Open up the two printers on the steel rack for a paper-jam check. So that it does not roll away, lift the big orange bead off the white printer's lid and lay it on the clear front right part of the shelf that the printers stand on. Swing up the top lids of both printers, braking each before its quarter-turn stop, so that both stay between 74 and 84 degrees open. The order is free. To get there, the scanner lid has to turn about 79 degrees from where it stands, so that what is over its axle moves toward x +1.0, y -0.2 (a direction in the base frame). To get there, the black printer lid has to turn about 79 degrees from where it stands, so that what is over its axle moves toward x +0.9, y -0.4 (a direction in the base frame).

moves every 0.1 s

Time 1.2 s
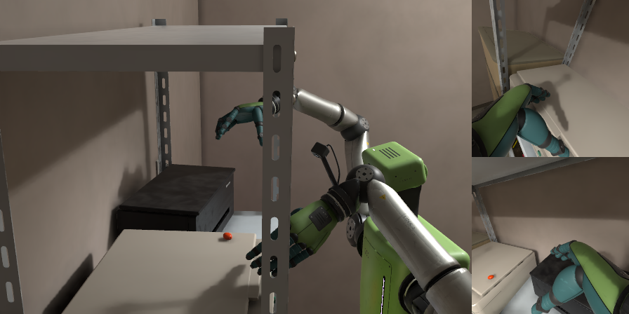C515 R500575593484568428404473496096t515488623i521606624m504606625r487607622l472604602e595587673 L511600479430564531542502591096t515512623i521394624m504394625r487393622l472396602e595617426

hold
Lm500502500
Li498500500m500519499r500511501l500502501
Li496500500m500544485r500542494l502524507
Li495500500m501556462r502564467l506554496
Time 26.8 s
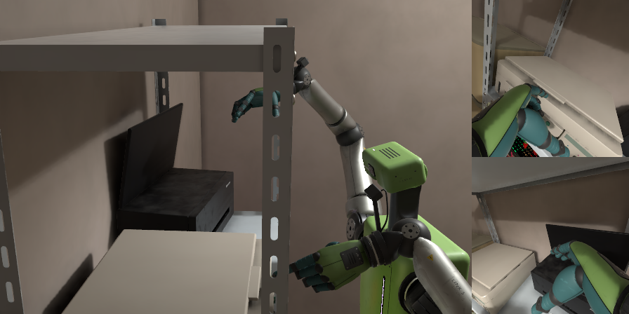C515 R511565602484568428404473496096t515488623i521606624m504606625r487607622l472604602e593595680 L526614484433550555567509574072t516512623i516394623m506456574r490459566l479461559e613643417

hold
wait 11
L499501500
L498502501
L498504501
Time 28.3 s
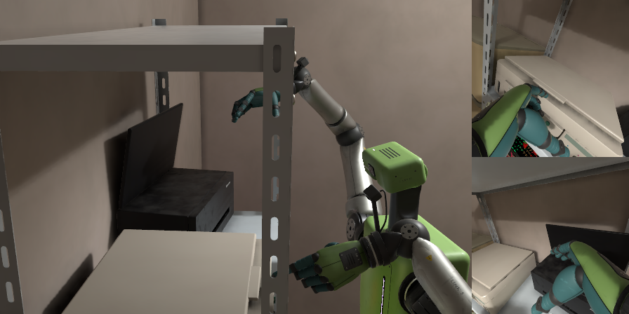C515 R511565602484568428404473496096t515488623i521606624m504606625r487607622l472604602e593595680 L526615484433550555567509574072t516512623i516394623m506456574r490459566l479461559e612643417

L498504501
L497504500
L496504500
L496503499
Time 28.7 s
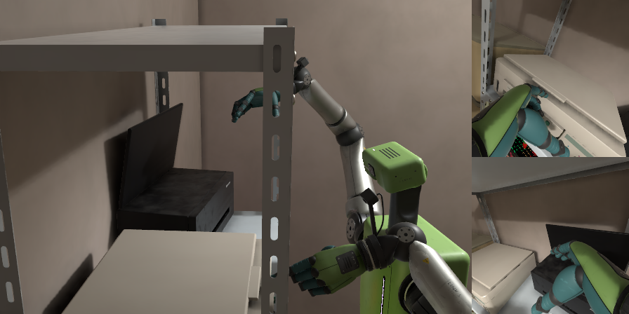C515 R511565602484568428404473496096t515488623i521606624m504606625r487607622l472604602e593595680 L524616484433550555567509574072t516512623i516394623m506456574r490459566l479461559e612644417

L496503499
L496503499
L497503499
L497503499
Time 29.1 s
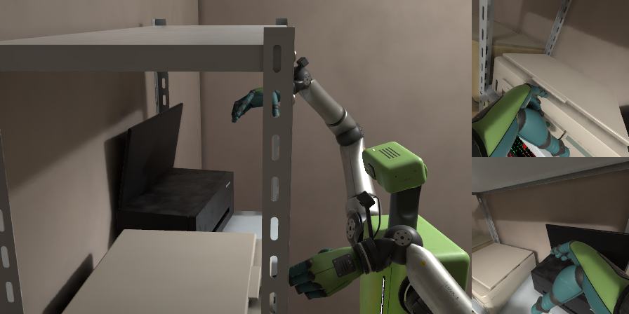C515 R511565602484568428404473496096t515488623i521606624m504606625r487607622l472604602e593595680 L523618483433550555567509574072t516512623i516394623m506456574r490459566l479461559e613644417

L496503499
L496503499
L496504499i499501501
L500500500
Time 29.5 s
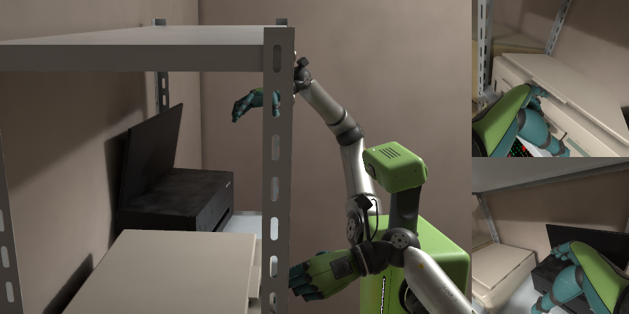C515 R511565602484568428404473496096t515488623i521606624m504606625r487607622l472604602e593595680 L522618483432550554567510574072t516512623i517394624m506456574r490459566l479461559e613645417

hold
Li498501500
Li498501500
hold
Li498501500
hold
L500501500
Li498502500
L500502501i498503500
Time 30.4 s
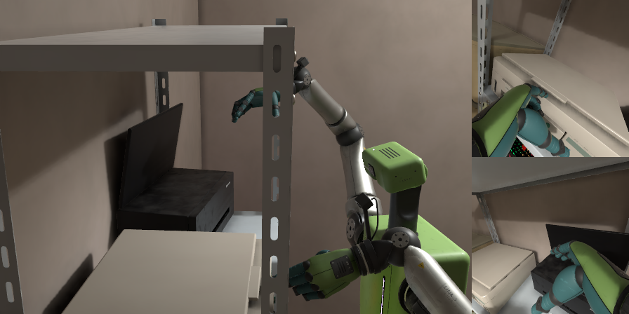C515 R511565602484568428404473496096t515488623i521606624m504606625r487607622l472604602e593595680 L522618483433550555567510574072t515512623i516394623m506456574r490459566l479461559e612644417

L498503501i498504501
L495503502i498506502
L492504502i498508502
L490504502i498509502
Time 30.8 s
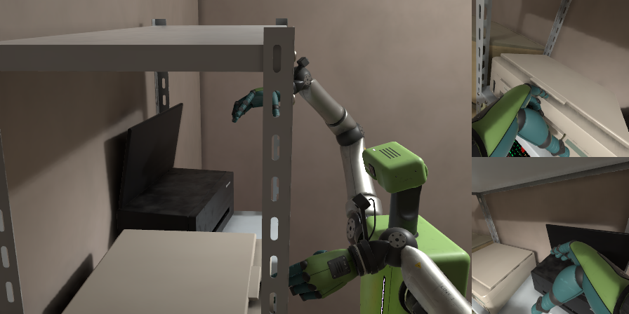C515 R511565602484568428404473496096t515488623i521606624m504606625r487607622l472604602e593595680 L520618483432549554566511574071t516512623i516396624m506456574r490459566l479461559e611644417

L490503502i497509502
L490503503i498509502
L490501503i499508502
L491497503502502498500i500508502
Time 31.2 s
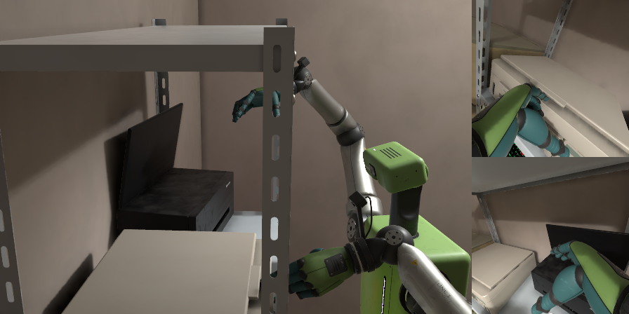C515 R512565602484568428404473496096t515488623i521606624m504606625r487607622l472604602e593595680 L518617483431549553565511575068t516512623i512402625m506456574r490459566l479461559e610643417

L493491504503502499500i502507502
L494482504504502501500
L496470502505501504500
L494461501506501506500i504498500
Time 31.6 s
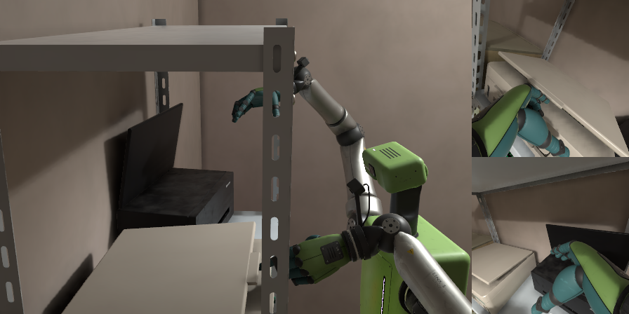C515 R511565602484568428404473496096t515488623i521606624m504606625r487607622l472604602e593595680 L516608484430544556565507575065t516512623i512408627m506456574r490459566l479461559e606639417

L490455502507500507500i505497500
L487452502507500508500i505496500e484480506
L483453502507500509500i505495500e484480507
L480452502508499510500i504495499e481480508
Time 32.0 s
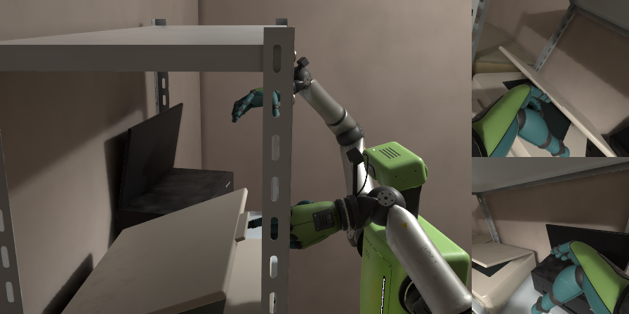C515 R511565602484568428404473496096t515488623i521606624m504606625r487607622l472604602e593595680 L510587485426530560564506577066t516512623i516406627m506456574r490459566l479461559e599631420

L477455502508499509500i503495499
L474456502508499509500i502494499
L472460502508499509500i501494499
L468462503508499509500
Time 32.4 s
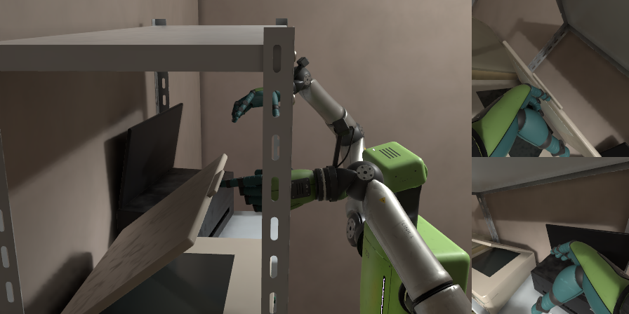C515 R511565602484568428404473496096t515488623i521606624m504606625r487607622l472604602e593595680 L498568486422512562562505578067t516512623i517403626m506456574r490459566l479461559e588623424

L466465503508499508500i501495498e477483514
L463467503508499509500
L461470504508499509500i500495498
L459473504508499508500
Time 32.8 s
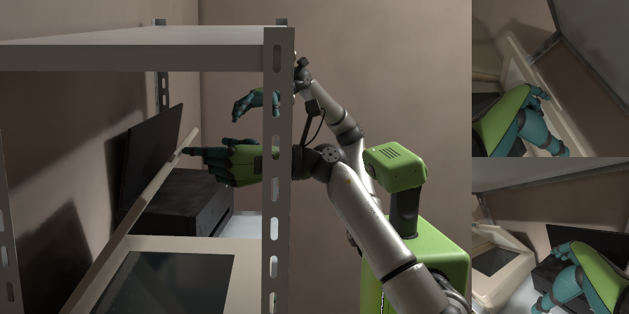C515 R511565602484568428404473496096t515488623i521606624m504606625r487607622l472604602e593595680 L482552488421495561561502579069t516512623i517401625m506456574r490459566l479461559e577617431

L456475504508499508500i500497500e472490520
L456479504508500509500i500499500e473492521
L459484504507500508500e473495520
L463488503506499507500i500501500e475497520
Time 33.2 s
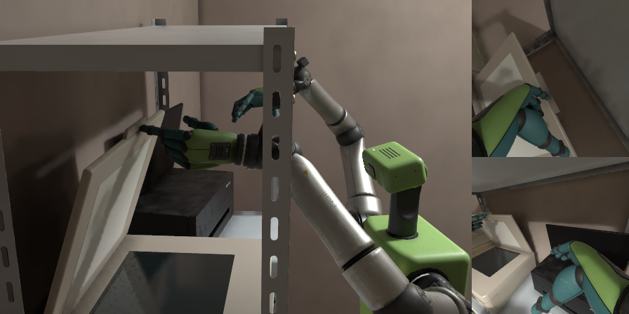C515 R511565602484568428404473496096t515488623i521606624m504606625r487607622l472604602e593595680 L463543489422480560561501579069t516512623i516401625m506456574r490459566l479461559e565613441

L470491503505499505500i500501500e480498517
L479494503504500504500i500501501e486499513
L487497502i500502501
L492498501501500501500
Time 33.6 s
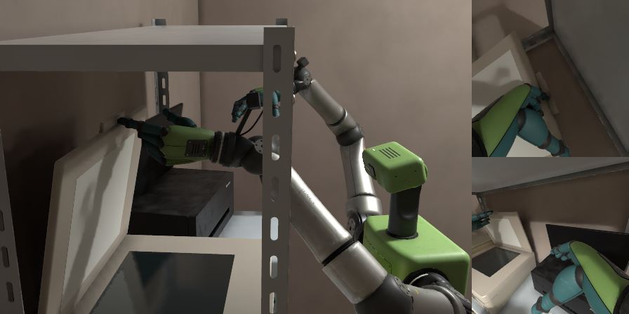C515 R511565602484568428404473496096t515488623i521606624m504606625r487607622l472604602e593595680 L455540490423473558560500580068t516512623i516402626m506456574r490459566l479461559e558612447

Li500502500
Li500501500
L500500500i500499500
Li500493498
Li499491498
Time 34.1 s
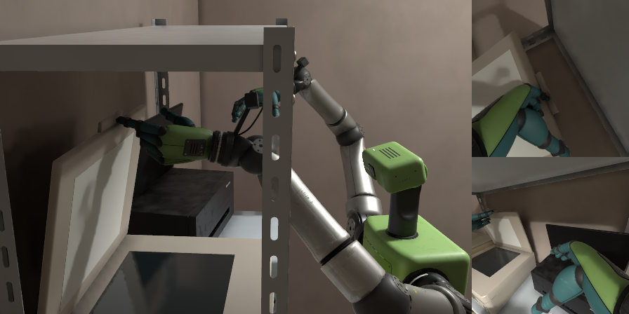C515 R511565602484568428404473496096t515488623i521606624m504606625r487607622l472604602e593595680 L455540490423473558561500580068t516512623i516403626m506456574r490459566l479461559e557612447

Li499490497
Li499492497
Li500494497
hold
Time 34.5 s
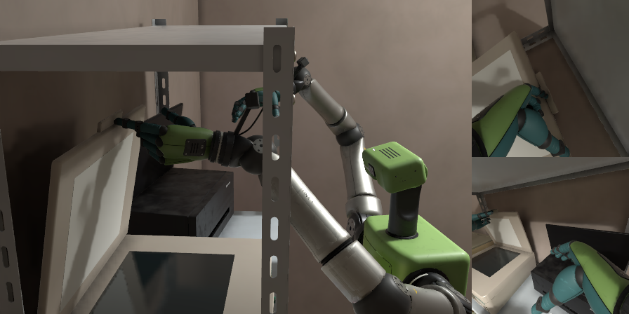C515 R511565602484568428404473496096t515488623i521606624m504606625r487607622l472604602e593595680 L455540490423473558561500580072t516512623i515395623m506456574r490459566l479461559e558612447

hold
Li500499500
Li500502501
L500501500i500504502
L506502500i500506502
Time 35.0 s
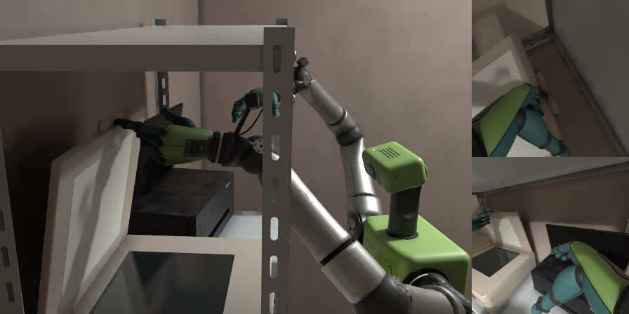C515 R511565602484568428404473496096t515488623i521606624m504606625r487607622l472604602e593595680 L455540490423473558560500580071t516512623i516396624m506456574r490459566l479461559e558612447

L514503499499500499500i499507502
L524504498498501498500i499502501
L532507497497501497500i500496499
L536513498495501495500i500495499e525504479
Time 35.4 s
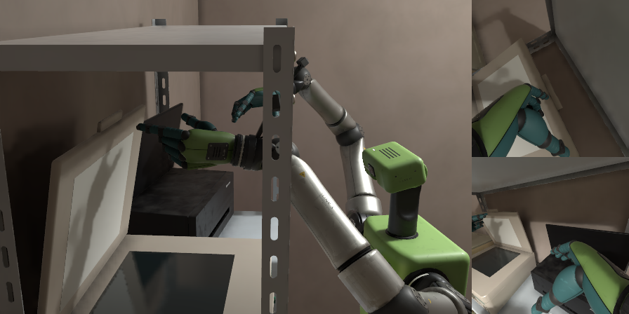C515 R511565602484568428404473496096t515488623i521606624m504606625r487607622l472604602e593595680 L467544489423478559561500579070t516512623i515398625m506456574r490459566l479461559e563614441

L537519499494502492500i500497499e528503480
L535524500492503490500i500497499
L533528501490503488500
L531530502489503487500
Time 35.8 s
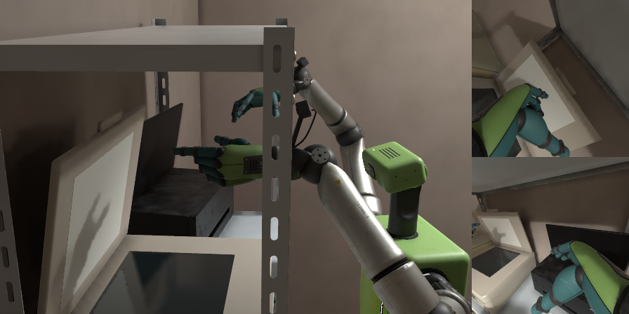C515 R511565602484568428404473496096t515488623i521606624m504606625r487607622l472604602e593595680 L482556490423498564564501577072t516512623i515395624m506456574r490459566l479461559e574616433

L529530502489503487500
L527530503489504487500
L527531503489504487500e518503491
L526529502489503488500
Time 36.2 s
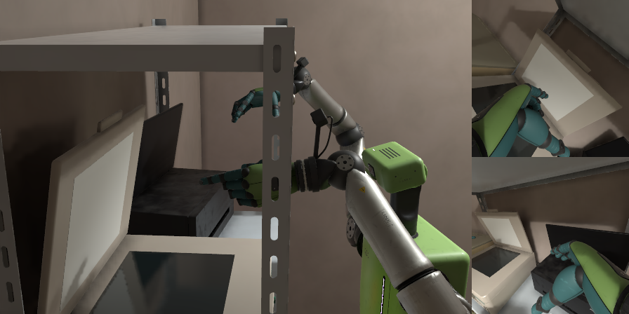C515 R511565602484568428404473496096t515488623i521606624m504606625r487607622l472604602e593595680 L494570491428523565567501574072t516512623i515395624m506456574r490459566l479461559e583619428

L523525502491502489500
L517520502493502491500
L512514502495502494500
L506506501497501497500
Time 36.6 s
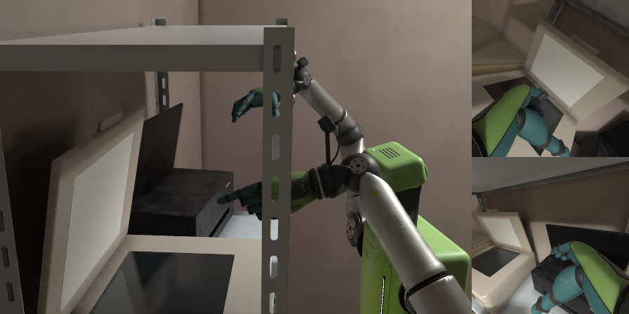C515 R511565602484568428404473496096t515488623i521606624m504606625r487607622l472604602e593595680 L502579491433536564569500572072t516512623i515395624m506456574r490459566l479461559e586620426

hold
hold
L499500499
hold
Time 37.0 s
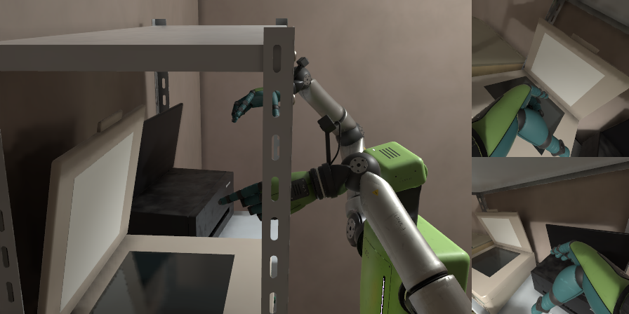C515 R511565602484568428404473496096t515488623i521606624m504606625r487607622l472604602e593595680 L502579491433537564569500572072t516512623i515395624m506456574r490459566l479461559e587620426

hold
hold
hold
hold
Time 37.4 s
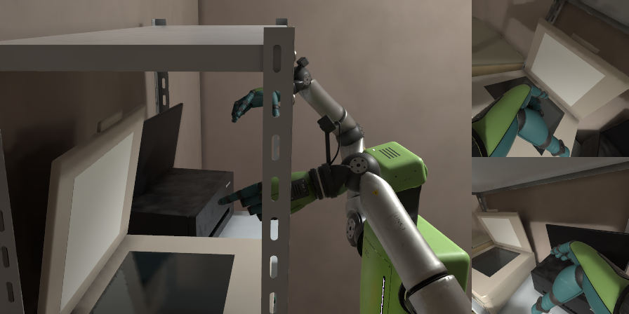C515 R511565602484568428404473496096t515488623i521606624m504606625r487607622l472604602e593595680 L502579491433537564569500572072t516512623i515395624m506456574r490459566l479461559e587620426

hold
hold
hold
hold
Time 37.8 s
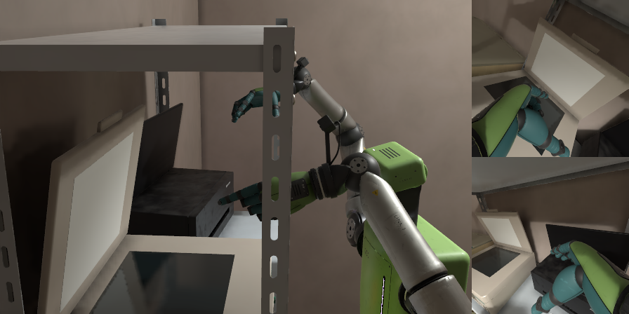C515 R511565602484568428404473496096t515488623i521606624m504606625r487607622l472604602e593595680 L502579491433537564569500572072t516512623i515395624m506456574r490459566l479461559e587620426

done
